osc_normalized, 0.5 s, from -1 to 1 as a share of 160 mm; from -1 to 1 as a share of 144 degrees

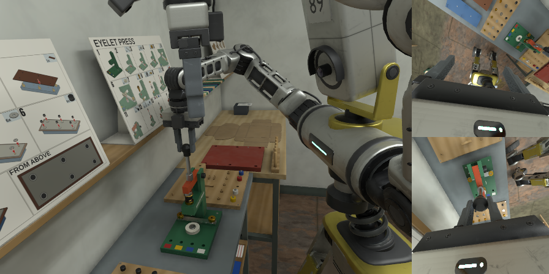R 425 -202 1123, 0 0 -100, -94 35 0, 31. L 376 147 1347, 0 0 -100, 0 -100 0, 110. Base. Camera 369 530 1429, -1 -94 -35, -100 4 -8

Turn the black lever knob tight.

[0.000, 0.000, 0.000, 0.000, -0.001, 0.292, 0.17, 0.000, 0.000, 0.000, 0.000, 0.000, 0.000, -1.00, 0.000, 0.000, 0.000]
